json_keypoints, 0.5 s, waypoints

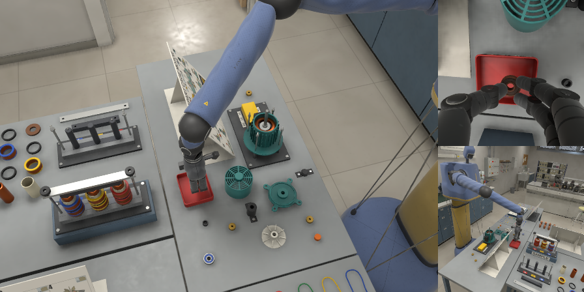R 926 -215 87, -1 -5 -100, -2 100 -5, 11, tips 0 -17 176, 15 17 178, -15 16 178. Base. Camera 1033 484 1357, -15 -54 -83, -96 27 0
{"arm": {"points": [927.2, -208.4, 206.6, 926.0, -230.3, 87.6, 925.4, -199.2, 85.9], "thumb": [0.0, -17.2, 176.4], "index": [15.2, 17.3, 178.3], "middle": [-15.2, 15.7, 178.2]}, "base": [0.0, 0.0, 0.000]}

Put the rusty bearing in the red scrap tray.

{"arm": {"points": [928.0, -208.7, 196.6, 927.8, -225.2, 77.3, 927.4, -205.3, 76.2], "thumb": [0.0, -6.2, 172.4], "index": [15.2, 8.3, 175.3], "middle": [-15.2, 7.7, 175.2]}, "base": [0.5, -0.1, 0.000]}
